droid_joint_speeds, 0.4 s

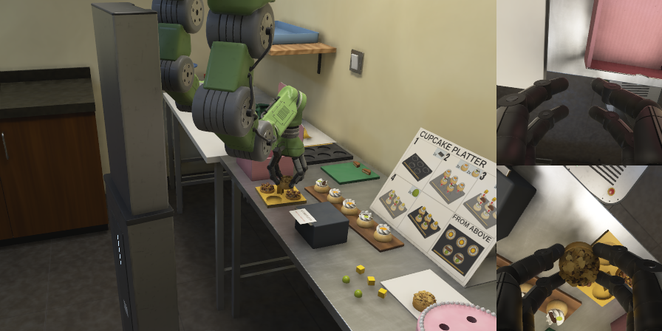R joints -40 -28 67 60 42 -123 -42, 356 35 106, 0 -1 -100, -58 81 -1, 29, tips 19 -23 146, 18 23 146, -18 25 146, -18 -23 146. L joints 44 -21 62 66 51 -137 98, 356 461 144, 0 0 -100, 0 -100 0, 24, tips 18 20 147, 18 -20 147, -18 -20 147, -18 20 146. Torso joints 836. Base. Camera -341 -1073 724, 41 82 -40, 90 -45 2

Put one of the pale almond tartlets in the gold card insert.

[-0.28, 0.35, -0.14, -0.31, -0.08, 0.14, 0.23, 0.89, 0.000, 0.000, 0.000, 0.000, 0.000, 0.000, 0.000, 0.000, 0.000, 0.000, 0.000, 0.000, 0.00, -0.01, 0.01, 0.01, 0.00, 0.00, 0.00, 0.81, 0.000, 0.000, 0.000, 0.000, 0.000, 0.000, 0.000, 0.000, 0.000, 0.000, 0.000, 0.000, 0.000, 0.000, 0.000, 0.000]
